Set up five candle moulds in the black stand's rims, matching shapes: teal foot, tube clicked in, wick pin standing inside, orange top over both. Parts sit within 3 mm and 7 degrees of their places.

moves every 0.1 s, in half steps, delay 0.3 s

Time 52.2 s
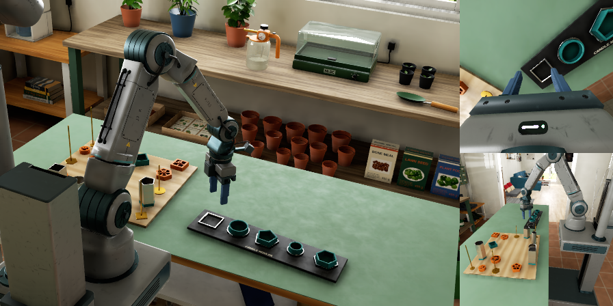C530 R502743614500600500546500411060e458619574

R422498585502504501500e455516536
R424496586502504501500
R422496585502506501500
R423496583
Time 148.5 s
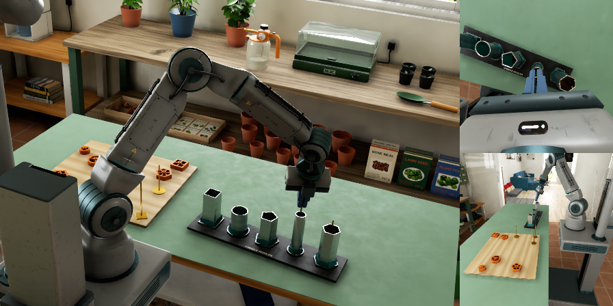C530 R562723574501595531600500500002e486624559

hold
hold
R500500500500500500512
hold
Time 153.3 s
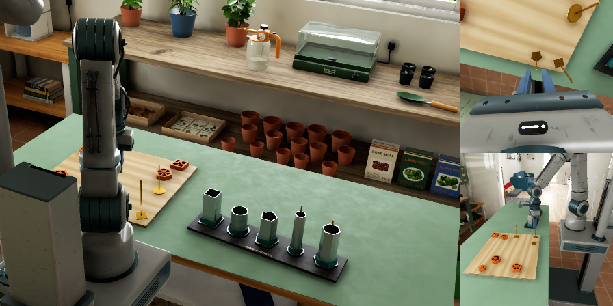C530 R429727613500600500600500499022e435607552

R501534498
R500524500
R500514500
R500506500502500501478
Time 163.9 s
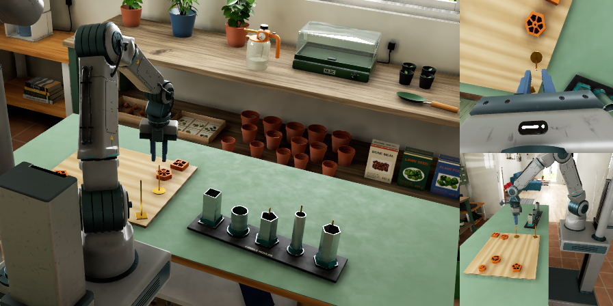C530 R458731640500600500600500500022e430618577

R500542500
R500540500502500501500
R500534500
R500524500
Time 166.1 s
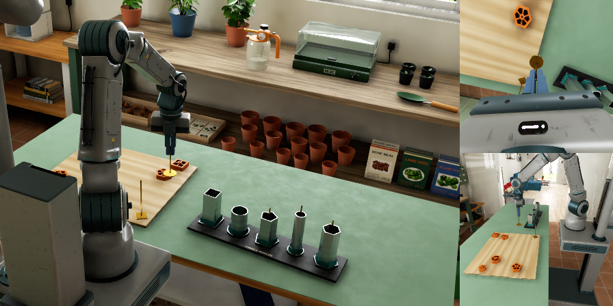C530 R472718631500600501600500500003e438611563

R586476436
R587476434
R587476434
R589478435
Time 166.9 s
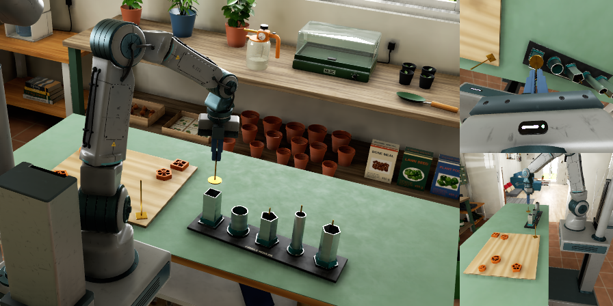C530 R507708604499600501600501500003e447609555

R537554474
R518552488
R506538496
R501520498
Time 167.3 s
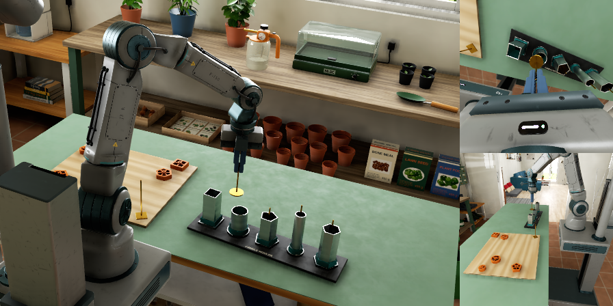C530 R521713594499600500600501500003e454611560

hold
hold
hold
R498502499
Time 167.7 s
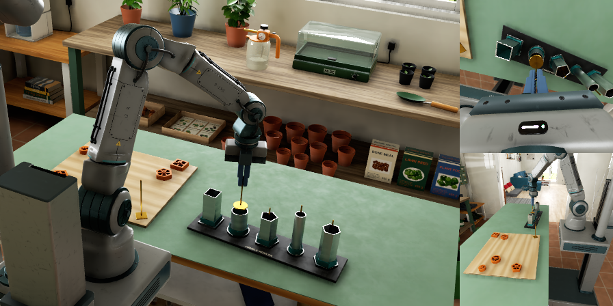C530 R522720593499600500600501500003e455613563

R498506499501502498500
R498510499
R500512500
R500512500
R500512500e500506511
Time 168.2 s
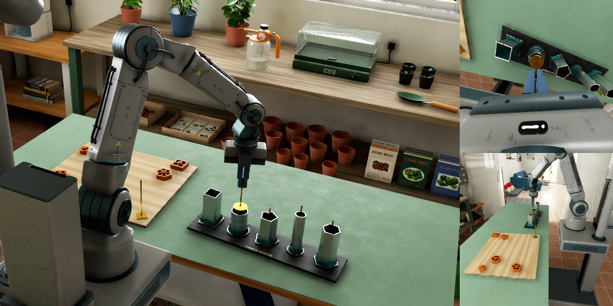C530 R522721593500600501600500499003e455613563

R500510500e500504511
R500512500e503504510
R500508500e502502505
hold
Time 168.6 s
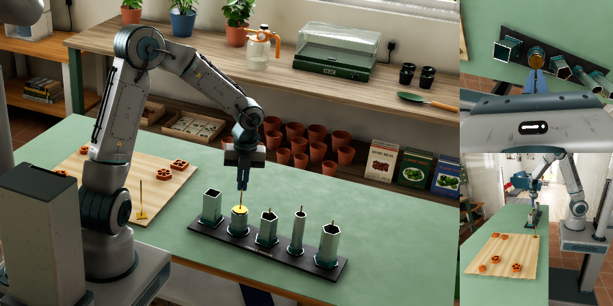C530 R522723593500600501600500499003e456614565

R500500500
hold
hold
R500528500
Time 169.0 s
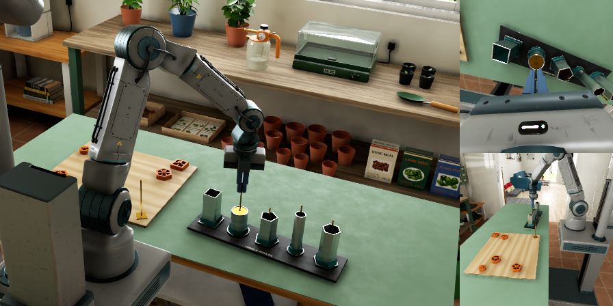C530 R522724593500600501600500499003e456614565

R501558498502498501500
R500576500
R501570498
R498548499
R500524500
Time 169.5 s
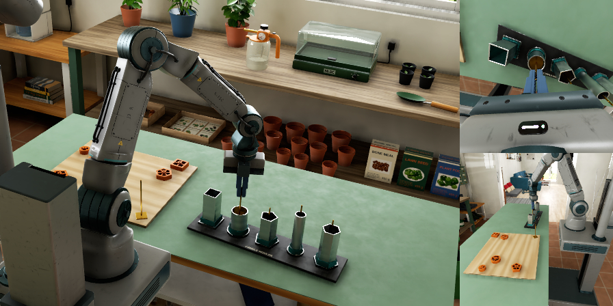C530 R522732593500600501600500500003e460617570

hold
hold
R500502500500500500511
hold
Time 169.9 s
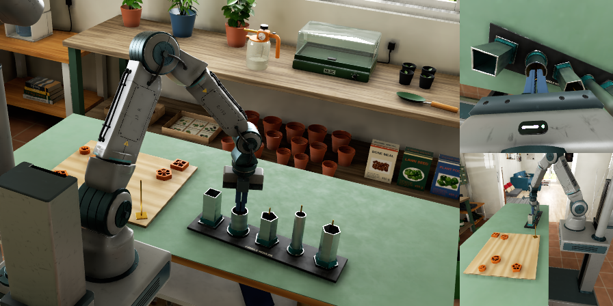C530 R522741593500600501600500500003e463620573

R500500500
hold
hold
hold
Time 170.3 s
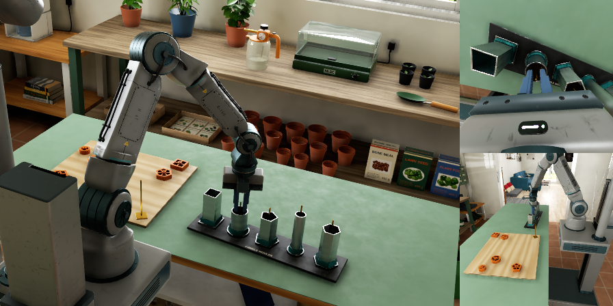C530 R522741593500600502600500500014e463620573

R500480500
R498460499
R491438501
R481428503500500500508
R455428510
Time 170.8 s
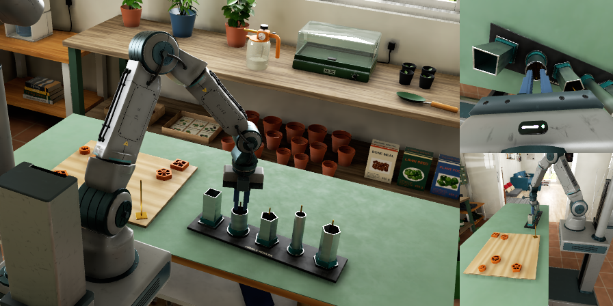C530 R522737593500600502600500500014e462618571

R428440514
R404460517
R393474519
R388482521497500501500
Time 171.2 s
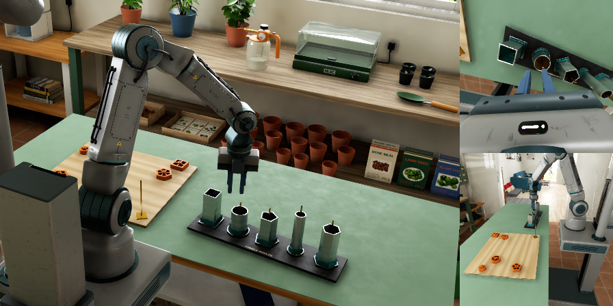C530 R513723594500600502600500500022e452611560

R386484521
R386486521
R386486521
R386486521
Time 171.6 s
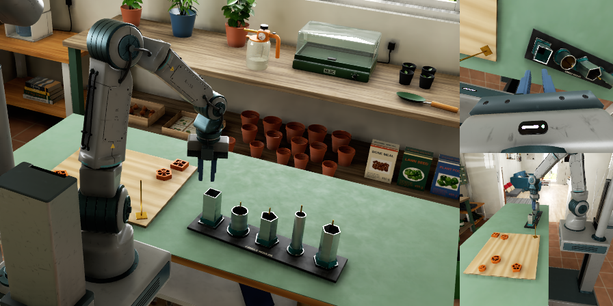C530 R491719598500600501600500500022e444607546

R386488521
R388492520
R396498518
R419514514499500502500
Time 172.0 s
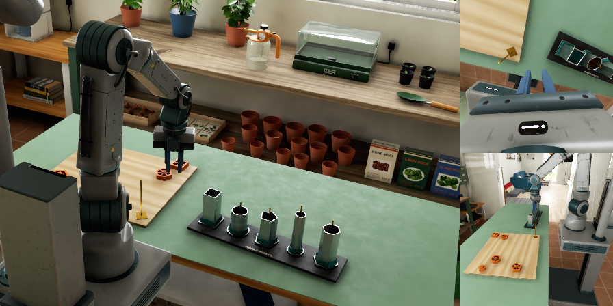C530 R468716602500600501600500500022e441605536

R446530511
R472540504
R488538502
R498524499
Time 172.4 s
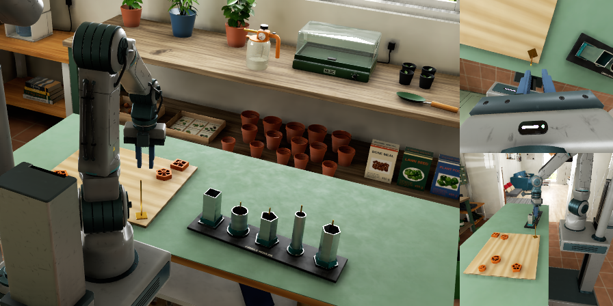C530 R450718605500600500600500500022e439605537

R502510501
hold
hold
R501514498
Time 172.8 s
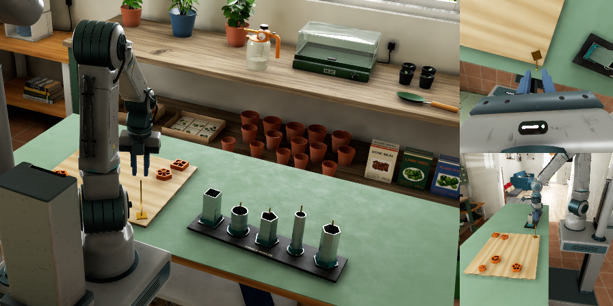C530 R449724605500600500600500500022e438606541

R501530498
R501540498
R502538501e484508539
R500532500
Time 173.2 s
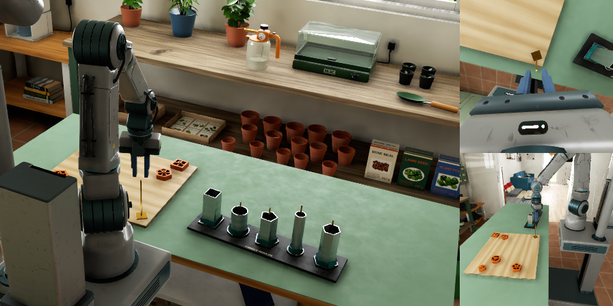C530 R449727605500600500600500500022e438606544

R500524500
R500514500
R501504498500500500478
hold
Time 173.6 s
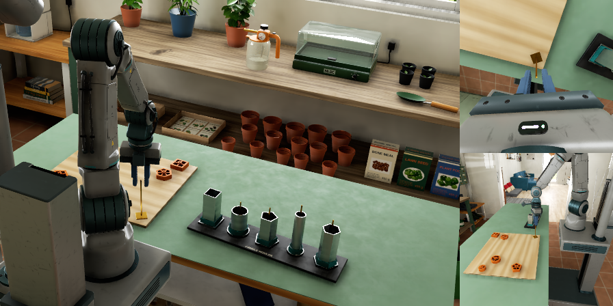C530 R449733605500600500600500500022e435607551

R500498500
hold
hold
hold
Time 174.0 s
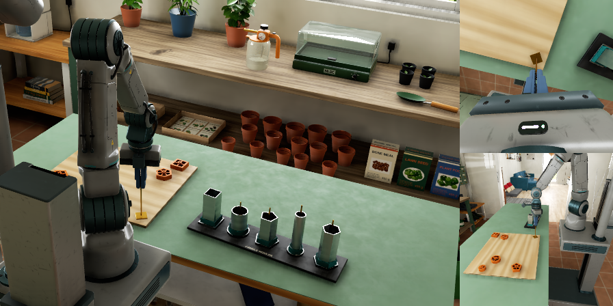C530 R449734605500600500600500500003e435607551

hold
R502482501
R504464502500502500500
R513440499500506500500
R525426497500510500500
R546420497500518500500
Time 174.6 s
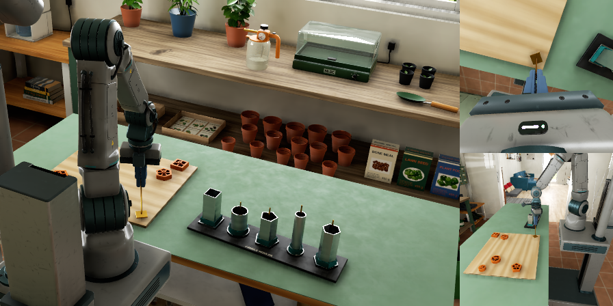C530 R449730606500600500600500499003e436607548

R566426497498526499500
R583436497498532499500
R590446496500534500500
R593454495500536500500
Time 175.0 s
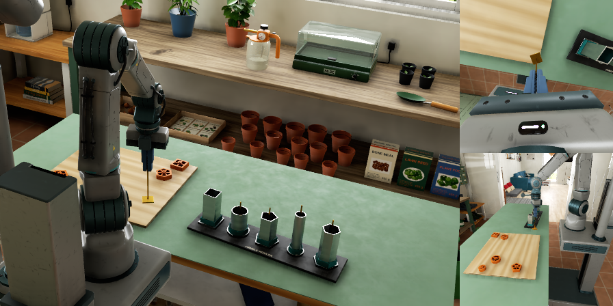C530 R458715605500600500599500487003e441605536

R595458493500536500500
R595462495498536499500
R595464495499536497500
R590470496501536498500
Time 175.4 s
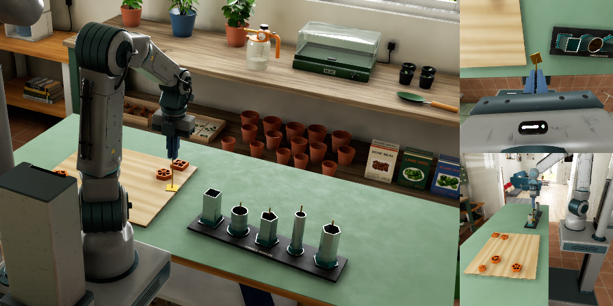C530 R477705604499600500593501463003e442605534

R584478495501532498500
R566498497500524500500
R546516497500518500500
R524528499
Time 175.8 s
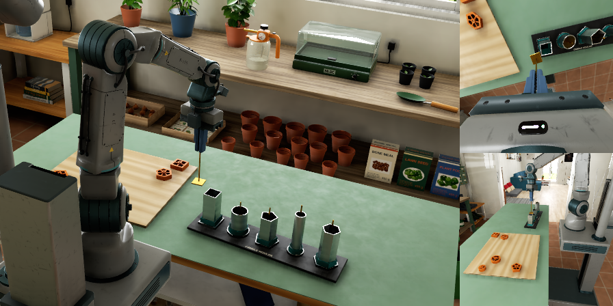C530 R495699603500600500581500441003e443606541

R510530497
R500520500
hold
hold
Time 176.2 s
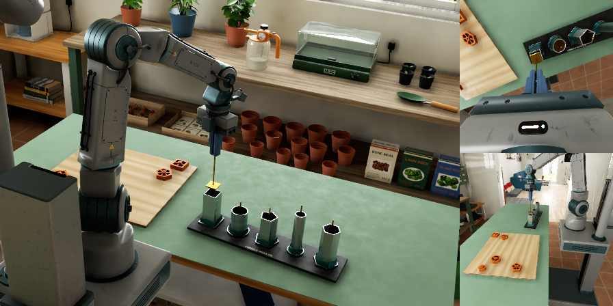C530 R502703602500600500576500435003e444607548

hold
R500502500498502499500
R498506499
R498510499
R498512499
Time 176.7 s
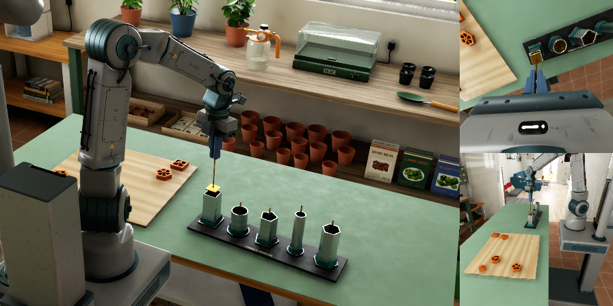C530 R502704602500600500576500435003e444607548

R501512498
R500512500
R500510500
R500510500
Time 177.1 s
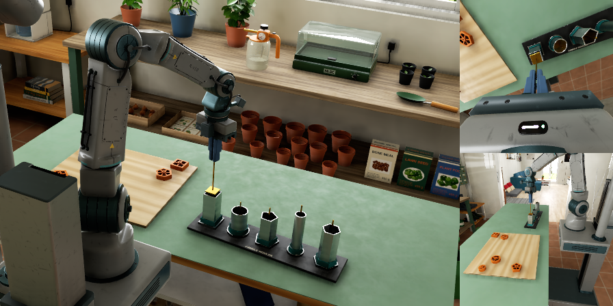C530 R501707602500600499575500434003e444607549

R500508500
hold
hold
hold
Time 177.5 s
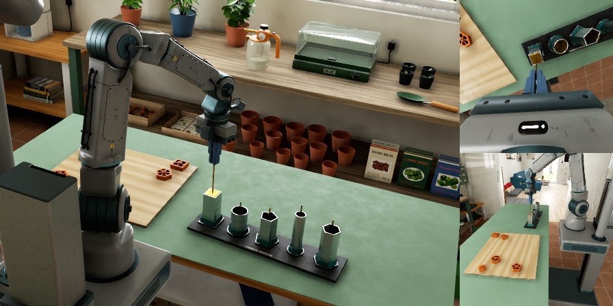C530 R501709602500600500576500434003e444607551

R503524499
R503552499
R502576501500502500500e504516554
R500582500e506520561
R500578500501500498500
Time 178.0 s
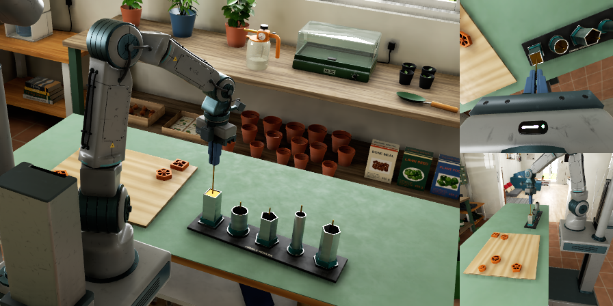C530 R502712602500600500575500434003e445608554

R501566498
R500542500
R500522500
R500508500
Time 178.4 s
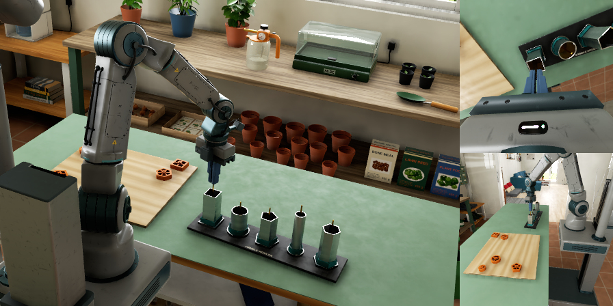C530 R502728603501600500575500434003e447613565

hold
R500500500
hold
R500500500500500500511
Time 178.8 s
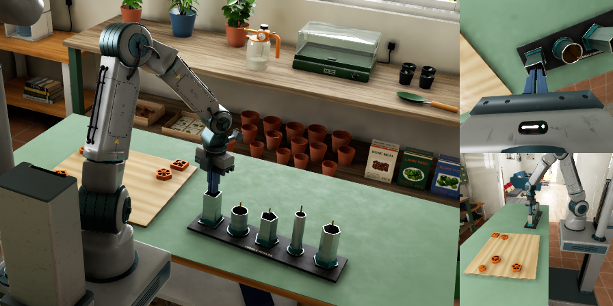C530 R502733602501600500575500434003e448613567

hold
hold
hold
hold
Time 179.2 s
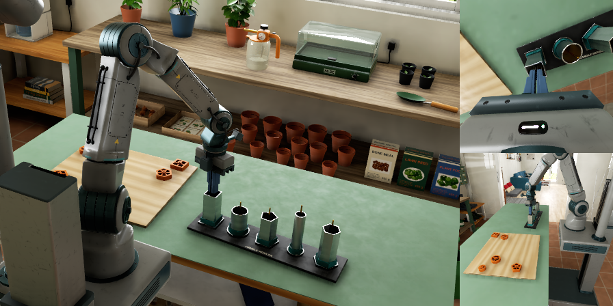C530 R502733602501600500575500434014e448613567

hold
R500482500
R499464502
R496446505
R493442512500502500540
R482450527499502502540
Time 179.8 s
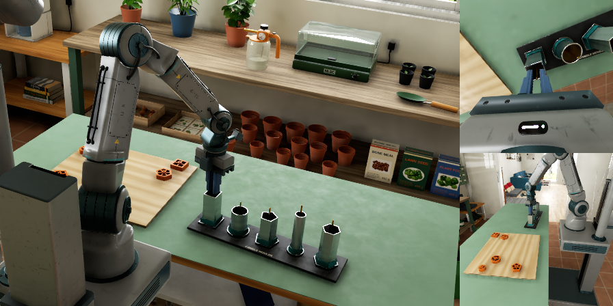C530 R502730603501600500575500434014e447612565

R469468546499504502534
R456494566500504500500
R446512580500504500500
R441524586500506500500
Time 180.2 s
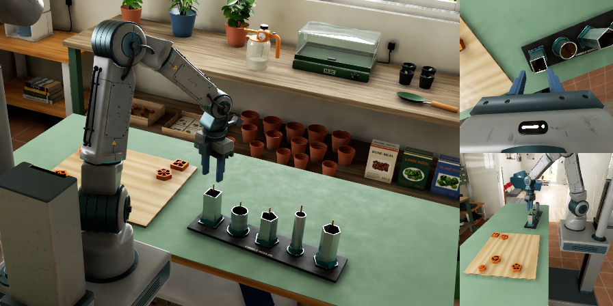C530 R499720606500600500574500433054e444610560

R441528588500506500500
R441530586500506500500e470530563
R441530586502506501500e468534563
R441532586502506501500
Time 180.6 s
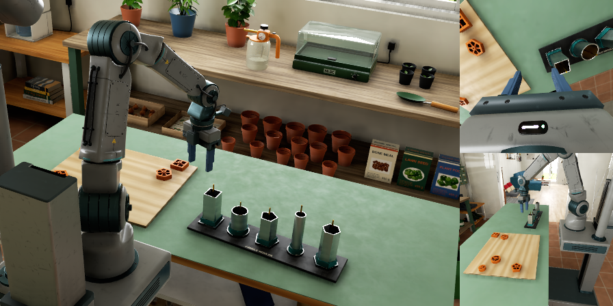C530 R488722622500600500572500430063e440614570

R441532586502506501500
R441532586500506500500
R441534586500506500500
R444542581502506501500
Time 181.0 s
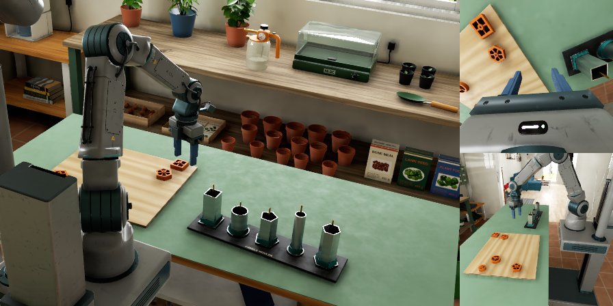C530 R476729640500600500569500427063e433621582

R451552573502506501500
R463564554
R477568536502502501500
R489558517502502501500
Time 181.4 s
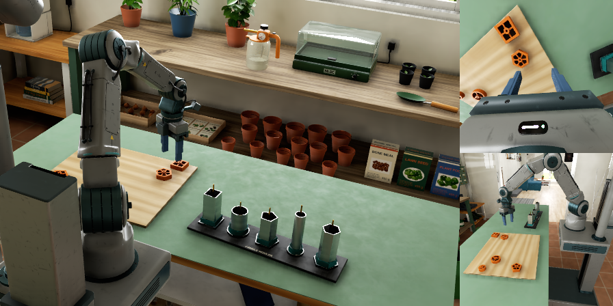C530 R464736657500600500566500424063e428631594

R496540505
R500522500
hold
hold
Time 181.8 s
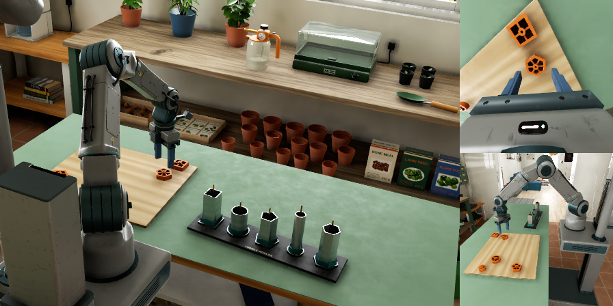C530 R459749664500600500564500423063e427639601

hold
R501512498
R501526498
R501534498502498501500
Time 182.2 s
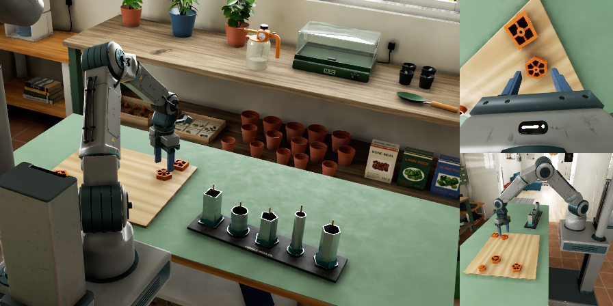C530 R460751664500600500564501423063e428639601

R500534500
R500528500
R500520500
R500512500
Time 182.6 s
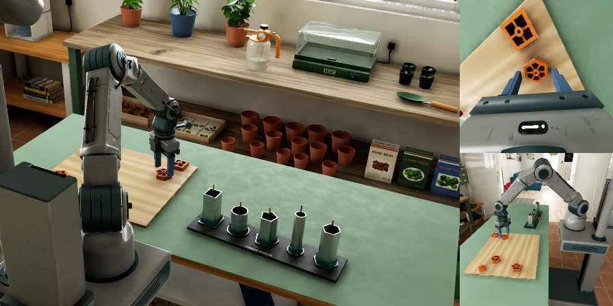C530 R460757663499600501565501424063e429641603

R500504500500500500460
R500500500500500500460
R502498501500500500460
R503498499500500500490
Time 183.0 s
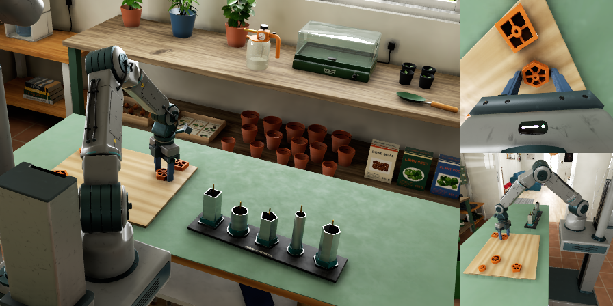C530 R460760664499600501565502424051e429643604

R500498500500500500490
R500498500500500500490
R500500500
hold
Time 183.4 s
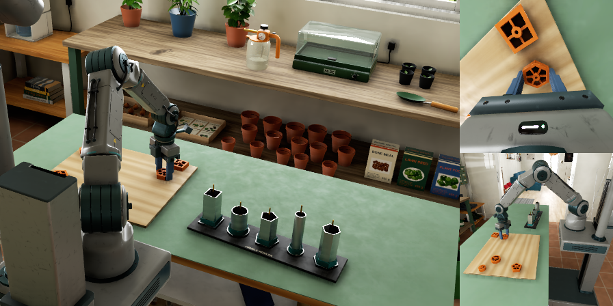C530 R460760663499600501565501424050e429643604

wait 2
R500480500e491492494
R503460497e492482484
R514438486e501466472
R533432472500502500500
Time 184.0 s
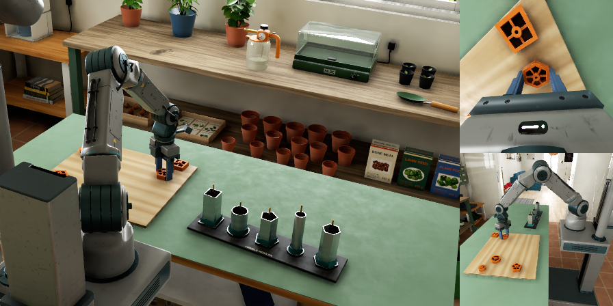C530 R460759663499600501565501424050e429642604

R555434455
R572446439
R582458430497502501500
R586466427
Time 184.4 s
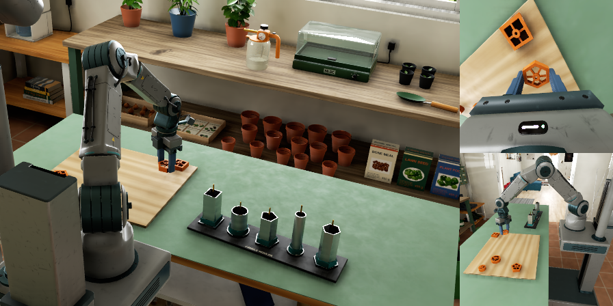C530 R464747660499600502564502423050e431634597

R588470428498504499500
R588472428
R588472428e535478471
R588472426500502500500e535482473
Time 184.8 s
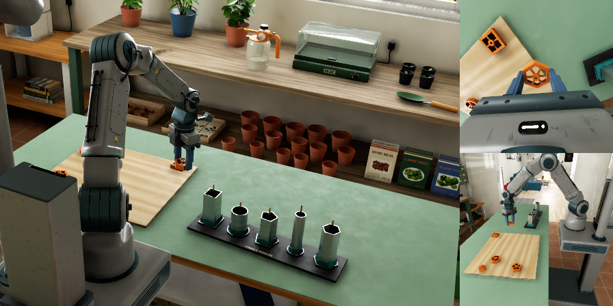C530 R481739646499600501563501423050e439626589

R588470428
R588472426498502499500
R588472428498502499500
R588472428498504499500
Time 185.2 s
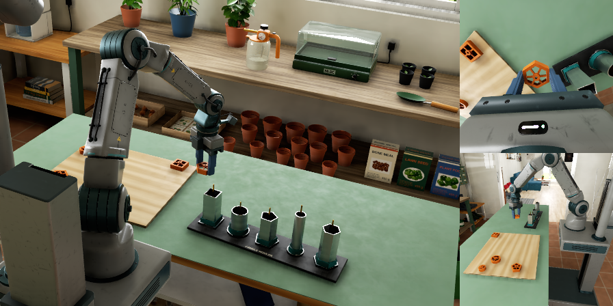C530 R499733631499600501562502421050e447622583

R588470428
R588470428500502500500
R588472428500502500500
R588472428
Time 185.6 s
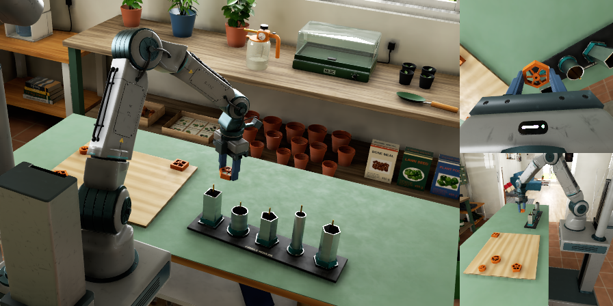C530 R517727616499600500560501420050e455620578

R586472427498502499500
R588472428e542510491
R588472428500504500500
R588472428500504500500
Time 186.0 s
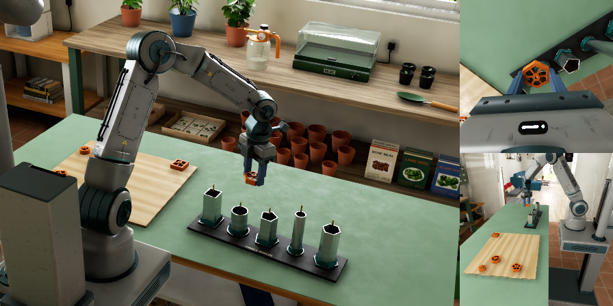C530 R535721601499600501560501420050e465620573

R588472426
R588472428501502498500
R588476428
R588480428498502499500
